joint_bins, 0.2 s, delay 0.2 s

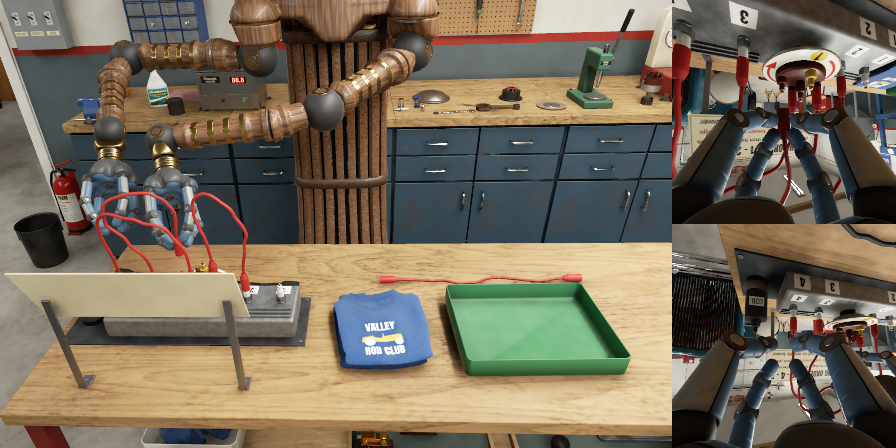R joints 102 91 -106 119 74 -19 -34, 662 -555 204, 80 20 -57, 22 78 59, 31, tips 0 -26 179, 25 0 179, 0 25 178, -25 0 179. L joints -31 82 -91 54 27 -99 58, 756 -357 220, 80 27 -54, -59 55 -59, 19, tips 0 25 178, 25 1 179, 7 -13 176, -12 8 175. Torso joints 358. Base. Camera 1666 49 787, -86 -4 -51, -3 100 -3

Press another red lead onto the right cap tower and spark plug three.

128 129 126 127 129 131 126 41 128 128 128 128 128 128 128 128 128 128 128 128 127 127 127 124 127 132 128 5 128 128 128 128 128 128 128 128 128 128 128 128 131 128 128 128
